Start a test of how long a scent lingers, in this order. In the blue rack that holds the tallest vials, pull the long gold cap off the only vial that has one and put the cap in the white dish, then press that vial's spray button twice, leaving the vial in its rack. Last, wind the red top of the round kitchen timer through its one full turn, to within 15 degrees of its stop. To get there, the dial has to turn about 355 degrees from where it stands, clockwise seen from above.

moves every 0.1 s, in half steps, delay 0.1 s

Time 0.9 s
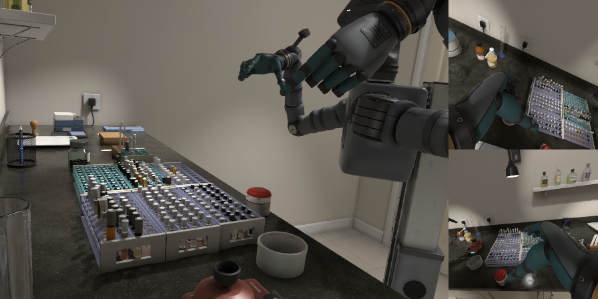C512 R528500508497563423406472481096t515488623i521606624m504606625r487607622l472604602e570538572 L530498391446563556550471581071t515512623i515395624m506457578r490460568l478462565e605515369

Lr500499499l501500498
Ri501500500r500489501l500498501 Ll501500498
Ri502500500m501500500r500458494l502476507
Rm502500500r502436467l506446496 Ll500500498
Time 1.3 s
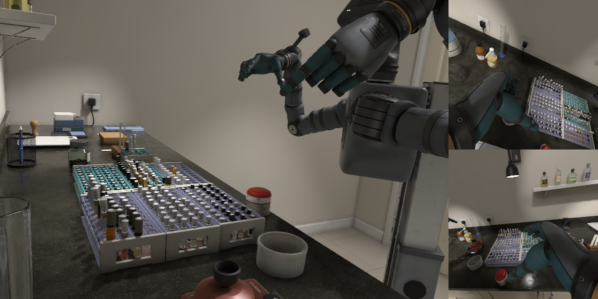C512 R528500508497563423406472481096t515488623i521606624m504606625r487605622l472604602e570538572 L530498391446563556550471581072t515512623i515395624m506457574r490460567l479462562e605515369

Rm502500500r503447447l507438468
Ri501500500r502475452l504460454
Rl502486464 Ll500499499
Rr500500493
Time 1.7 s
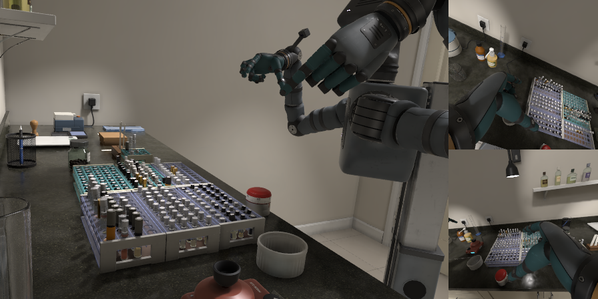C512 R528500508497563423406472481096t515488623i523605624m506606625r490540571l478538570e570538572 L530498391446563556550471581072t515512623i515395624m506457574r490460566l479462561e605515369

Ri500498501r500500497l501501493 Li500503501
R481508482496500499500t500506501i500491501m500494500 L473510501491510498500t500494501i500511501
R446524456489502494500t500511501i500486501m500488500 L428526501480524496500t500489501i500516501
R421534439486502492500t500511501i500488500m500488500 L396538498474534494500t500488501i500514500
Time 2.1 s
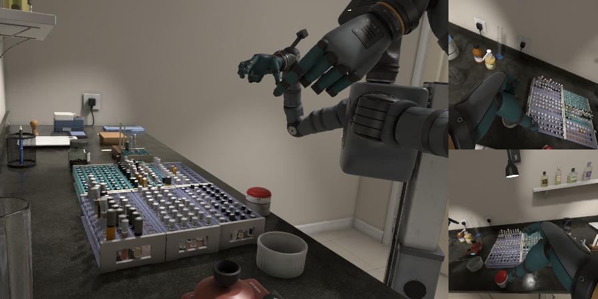C512 R524501506497561421406473482096t515491624i523599626m506603625r490540566l479539560e569538571 L525499392449566556554474580065t515509624i515402625m506457574r490460566l478461560e603514368

R416536435485504493500t500512500i500490499m500488500 L389540498471536495500t500487500i500512500
R418536436483504492500t500513500i500489500m500488500 L392540497468536495500t500487500i500513500
R421534439483504492500t500513500i500488500m500488500 L396538501468534495500t500487500i500513500
R424536438485504493500t500513500i500487500m500488500e469526436 L395538503470534496500t500487500i500512500
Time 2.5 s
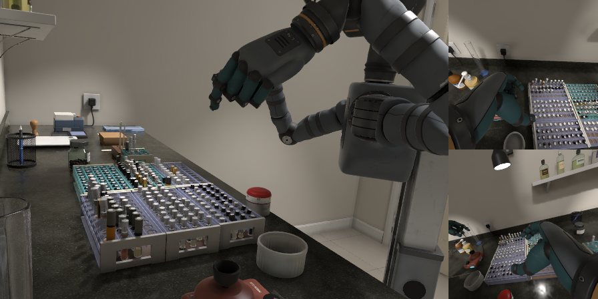C512 R505509491500552415403478486065t515506624i523585625m506587625r490540566l479539559e561544561 L501509391468580551574487566040t515493624i515419625m506457574r490460566l478461560e587510364

R425540437485504493500t500512500i500488500m500488500 L394540504470536496500t500489500i500512500
R429546435485504493500t500510500i500490500m500488500e479514452 L394542510470536496500t500490500i500506500
R437550439485504493500t500509500i500495500m500493500e484500475 L396544514470534496500t500491500i500504500
R449550446487504494500t500502500i500497500m500495500e490496487 L402544523470534496500t500498500i499500500
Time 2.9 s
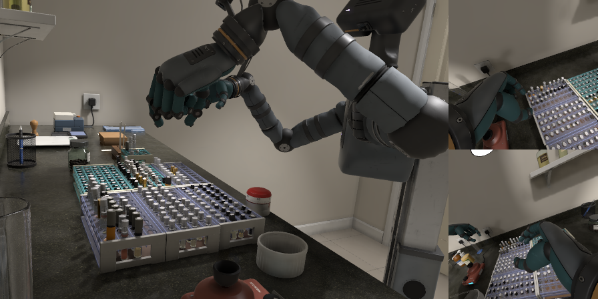C512 R488518476501542409402482491037t515520624i524570625m506573625r490540566l479539559e555548548 L478519392484591539589496545021t515480624i516431625m506457574r490460566l478461560e565510365

R463550450488504496500t500503500m500497500e492496488 L408544531470534496500t501491498i501513497m500500499r500500498l501500499
R476546453491504495500t500500499m500499500e493498487 L418544534473532496500t500499500i500502500m500500501r500500499l501500500
R487536456493502497500t501512498i500494499m500494498r500500499l500500499e494504479 L431544534477528497500t500497500i500501500m500500501
R495526462t500502500i500499500m500499500r500500501l500499500 L446546529481520498500t500494499i500504499m500499500l500500499
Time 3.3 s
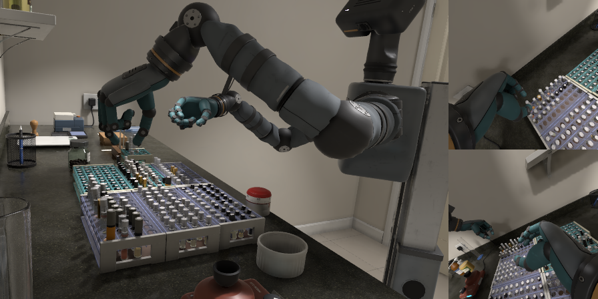C512 R480528465501535406401485494031t515523624i523569625m506569625r490540566l479539559e553548546 L458529398496598521598499521012t516474624i516437624m506457574r490460565l479461559e543514374

R500518469498502499500t500507499i500496499m500496499r500500499 L460544521487512500500t502477493i503522492m500500497r500500498l500500498
R502510476t499496501i500503500m500502501r500500501l500500501 L475540516494506501500t500497500i500502500m500500499r500500501l500501500
R504506483 L487534510t500489497i501508498m500500499r500500499l500500499
R503504493i500503501 L495526506t499512504i498485505m500500502r500500502l500500501
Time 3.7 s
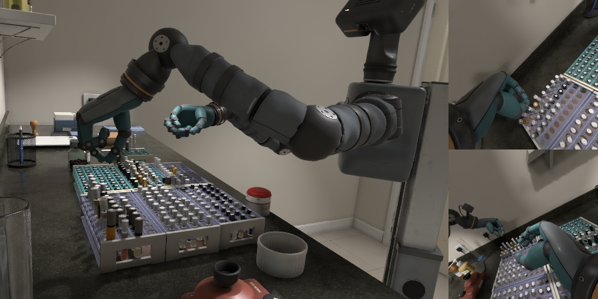C512 R479532458501533406401486494024t515528624i524566625m506567625r490540566l478539560e552549541 L450539402499599514599500513000t516463622i517446622m506457573r490460565l479461559e535516380

L500520503r500500501
L503510503
Li499496500
hold
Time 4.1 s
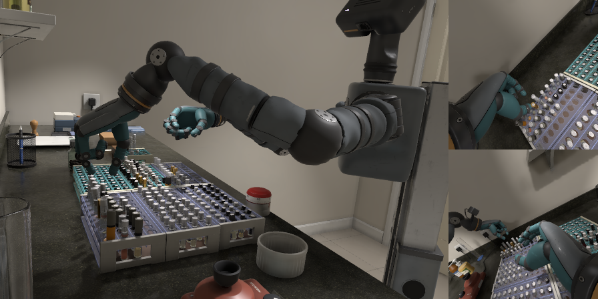C512 R479532458500534406401486495028t515525624i524569626m506568625r490540566l478539560e552550541 L449543402498599514599500513011t515472625i515435626m506456574r490460566l478461559e535518380

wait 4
R504498501
R506496502 L506496502
hold
R506498502
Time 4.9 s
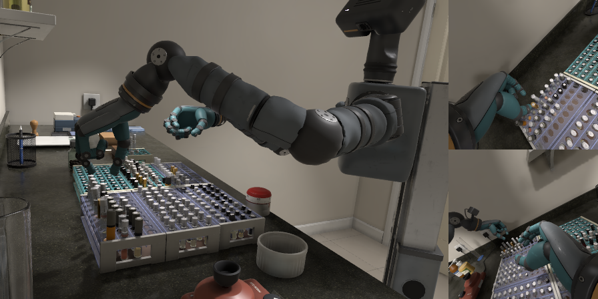C512 R479532458500534406401486495028t515525624i524568626m506568625r490540566l478539560e552550541 L449543402498599514599500513012t515473625i515434625m506456574r490460566l478461559e535518379

hold
hold
L503524503
L503548503500498500500
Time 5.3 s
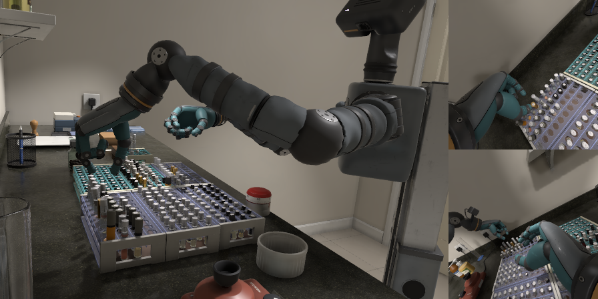C512 R479532458500534406401486495028t515525624i524568626m506568625r490540566l478539560e552550541 L449543403498599514599500513012t515473625i515434625m506456574r490460566l478461559e535518379

L504552501
L503544500
L503532500
L503524503499498502500
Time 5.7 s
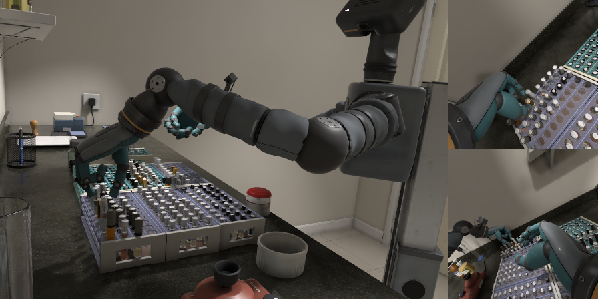C512 R479532458500534406401486495028t515525624i524568626m506568625r490540566l478539560e552550541 L449554402498599514599500514012t515473625i515434625m506456574r490460566l478461559e537520378

L503516503e500498500
L504510501
L504504501
L503500503
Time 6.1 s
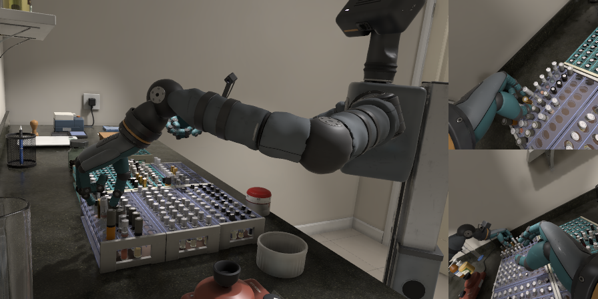C512 R479532458500534406401486495028t515525624i524568626m506568625r490540566l478539560e552550541 L449558402497599514599501515012t515473625i515434625m506456574r490460566l478461559e538520377

hold
hold
Lt499500499
hold
hold
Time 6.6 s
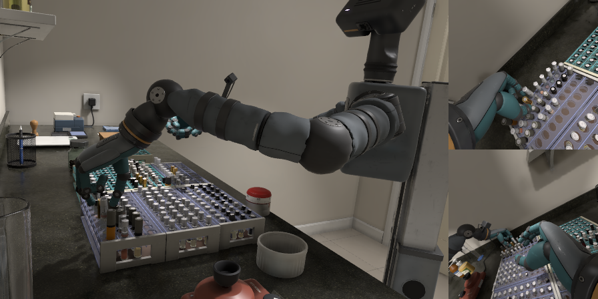C512 R479532458500534406401486495028t515525624i524568626m506568625r490540566l478539560e552550541 L449558402498599514599500515012t515473625i515434625m506456574r490460566l478461559e538520377

hold
L504498501t500498500i500502500
Lt500497500i500504500
L504498501
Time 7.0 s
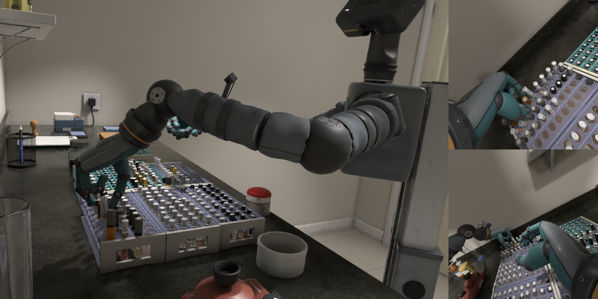C512 R479532458500534406401486495028t515525624i524568626m506568625r490540566l478539560e552550541 L449558402498599514599500515012t515473624i515434625m506456574r490460566l478461559e538520377

Lt500497500i500504500
Lt500497500i500504500
Li500504500
Lt500497500i500504500
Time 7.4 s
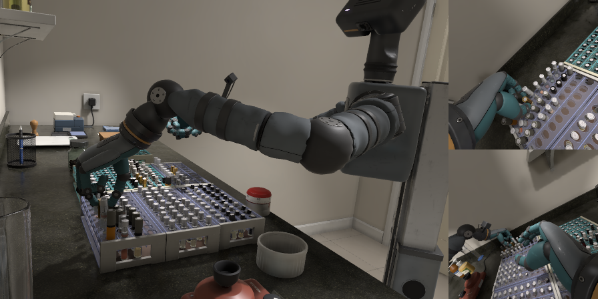C512 R479532458500534406401486495028t515525624i524568626m506568625r490540566l478539560e552550541 L449558402498599514599500515006t515469624i515439625m506456574r490460566l478461559e538520377

Lt500499500
L504496501t501497500i501503499r500500499
L504486501t501493498i501507497m500500497r500500497l501500498
L503474503t501489497i502510496
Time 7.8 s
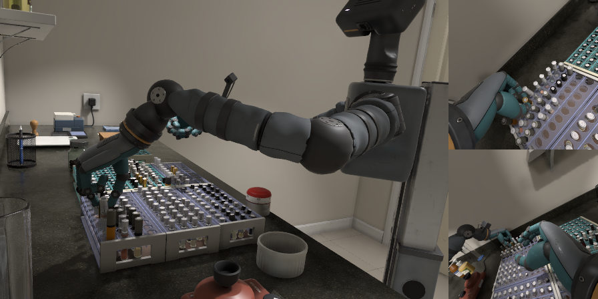C512 R479532458500534406401486495028t515525624i524568626m506568625r490540566l478539560e552550541 L450558402498599514599500515004t515468624i516441626m506456574r490460566l478461559e538520377

L503462503m500500497r500500497l501499497
L504448501t501489497i502510497m500500497r500500497
L503430503m500500497l501500498
L506416505503500500500i501510497m500500497r500500497l500500498
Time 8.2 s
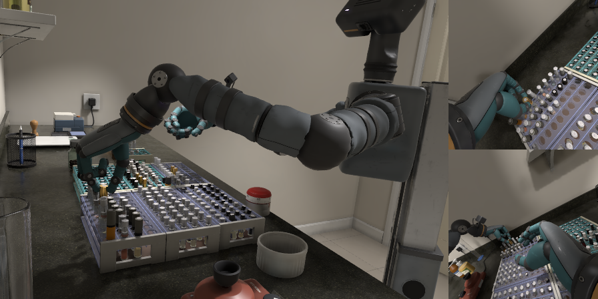C512 R479532458500534406401486495028t515525624i524568626m506568625r490540566l478539560e552550541 L450550402497599514599501515003t515467624i516442625m506456571r490460562l479460556e537519378

L516406513507502503500m500500497l500500498
L530414527512504507500
L554446551515506510500m500500497r500499497l500499498
L571474568520508511500
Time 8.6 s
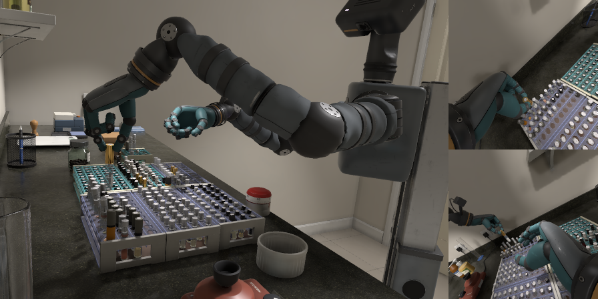C512 R479532458500534406401486495028t515525624i524568626m506568625r490540566l478539560e552550541 L451533404496598518599502514002t515467624i516442625m506456568r490460560l479460554e536515379

L579488574521508509500m500500497l500499498
L578492576521508509500
L572494573521508509500m500499498r500499499l500499498
L565496566519506508500
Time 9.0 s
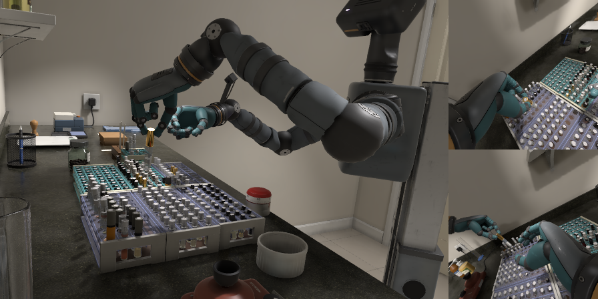C512 R480532458500534406401486495028t515525624i524568626m506568625r490540566l478539560e552550541 L468527421489594533599509509003t515467624i516442625m506456564r490459557l478459552e547514371

L553498553515504507500
L540498540511504506500m500500499r499499499
L529498528507504503500
L519498518
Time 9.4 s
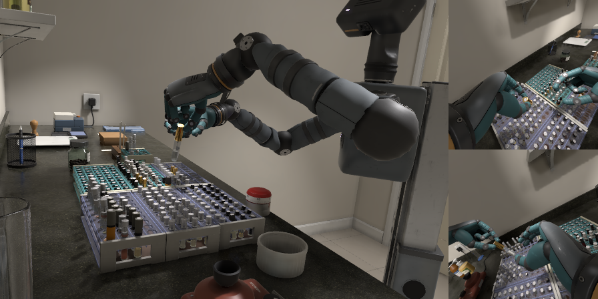C512 R480532458500534406401486495028t515525624i524568626m506568625r490540566l478539560e552550541 L480526433485589544599514506003t515467624i516442625m506455563r490458556l478458551e555512368

L511498509503502500500
hold
hold
hold
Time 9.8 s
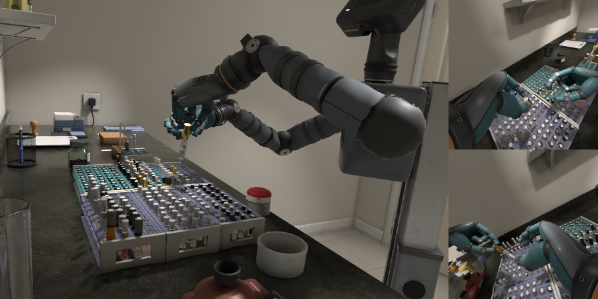C512 R479532458500534406401486495028t515525624i524568626m506568625r490540566l478539560e552550541 L482526435485587546599514505003t515467624i516442625m506455563r489458556l478458550e557511367

hold
R504510475
R507520449
R507522444
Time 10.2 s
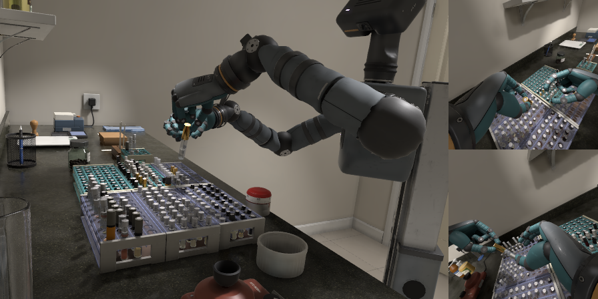C512 R480534454501533406401486495028t515525624i524568626m506568625r490540566l478539560e552550539 L482526435485587546599514505003t515467624i516442625m506455563r489458556l478458550e557511367

R506518454497500500500
R506514467
R504510475
R504506483
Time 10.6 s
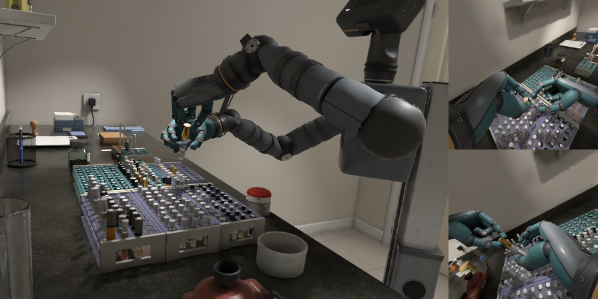C512 R480537444501532405401486495028t515525624i524568626m506568625r490540566l478539560e551552532 L482526435485587546599514505003t515467624i516442625m506455563r489458556l478458550e556511367

R504504488
R504502495
hold
hold
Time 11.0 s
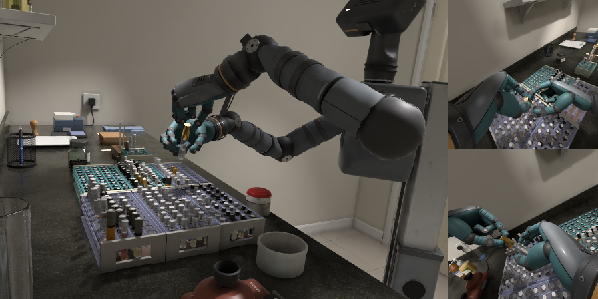C512 R480539442500532405401486495028t515525624i524568626m506568625r490540566l478539560e551552530 L482526435485587546599514505003t515467624i516442625m506455563r489458556l478458550e556511367

Rt500503500i500496500m500497500
R504498501t500505500i500494500m500495500
Ri500494500
Rt500505500i500494500m500495500
Rt500504500i500494500m500495500
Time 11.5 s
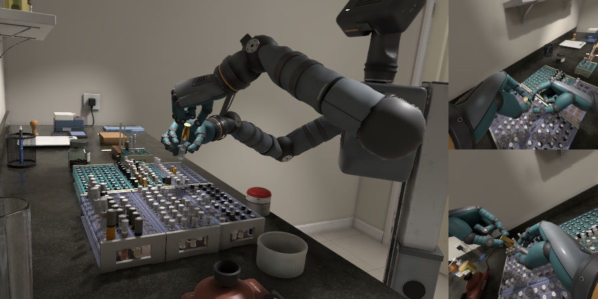C512 R480539442500532405401486495019t515530624i524563626m506564625r490540566l478539560e551552530 L482526435485587546599514505003t515467624i516442625m506455563r489458556l478458550e556511367

Ri500494500m500495500
Rt500504500i500493500m500495500
Rt500499500i500499499m500495500
Rm500494500
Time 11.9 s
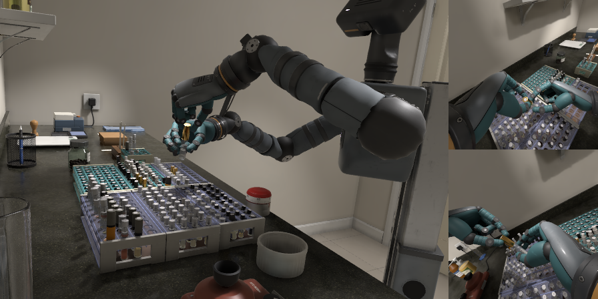C512 R480539442500532405401486495012t515532625i524558626m506559626r490540566l478539560e551553530 L482526435485587546599514505003t515467624i516442625m506455563r489458556l478458550e556511367

Rt501508498i499493498m500497499l501500499
Rt502523492i498487496m500493495r500500497l501500497
Rt504534486i496482494m499488492
Rt504535484i496481492m499486491r500500497
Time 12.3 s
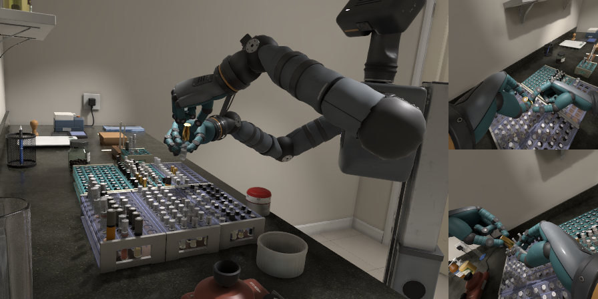C512 R480539442500532405401486495009t515532624i524557626m506556625r490540565l479539558e551552530 L482526435485587546599514505003t515467624i516442625m506455563r489458556l478458550e556511367

Rr500500497l501500497
Ri495480491
Ri491482492m499486493r500500497
Rm499488494r500500497l500500498 Lt500488496i501508497r500499500
